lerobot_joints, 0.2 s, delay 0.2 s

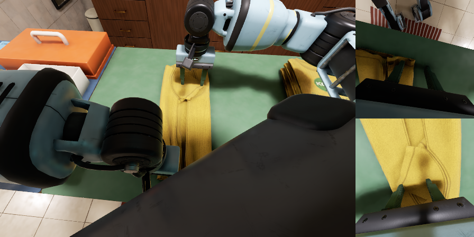R joints 113 53 -79 105 85 -95 87, 511 -275 20, -1 0 -100, 58 82 0, 58. L joints 132 5 -100 123 -87 77 -98, 297 -30 17, 0 -1 -100, 57 82 0, 52. Torso joints 327. Base. Head -30 58. Camera 199 -34 393, 46 -27 -85, -50 -87 0
{"right_j1.pos": 112.6, "right_j2.pos": 52.6, "right_j3.pos": -79.2, "right_j4.pos": 105.4, "right_j5.pos": 85.4, "right_j6.pos": -94.5, "right_j7.pos": 87.3, "right_grip.pos": 52, "left_j1.pos": 132.2, "left_j2.pos": 5.0, "left_j3.pos": -99.8, "left_j4.pos": 123.4, "left_j5.pos": -87.0, "left_j6.pos": 77.0, "left_j7.pos": -97.8, "left_grip.pos": 48, "t1.pos": 327.1, "forward.pos": 0.0, "left.pos": 0.0, "turn_left.pos": 0.0, "pan.pos": -30.0, "tilt.pos": 57.9}

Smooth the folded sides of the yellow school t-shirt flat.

{"right_j1.pos": 112.5, "right_j2.pos": 52.6, "right_j3.pos": -79.2, "right_j4.pos": 105.3, "right_j5.pos": 85.3, "right_j6.pos": -94.5, "right_j7.pos": 87.3, "right_grip.pos": 52, "left_j1.pos": 132.0, "left_j2.pos": 5.7, "left_j3.pos": -100.2, "left_j4.pos": 123.4, "left_j5.pos": -87.3, "left_j6.pos": 77.0, "left_j7.pos": -98.4, "left_grip.pos": 48, "t1.pos": 327.1, "forward.pos": -0.1, "left.pos": 0.0, "turn_left.pos": 0.0, "pan.pos": -29.9, "tilt.pos": 57.9}
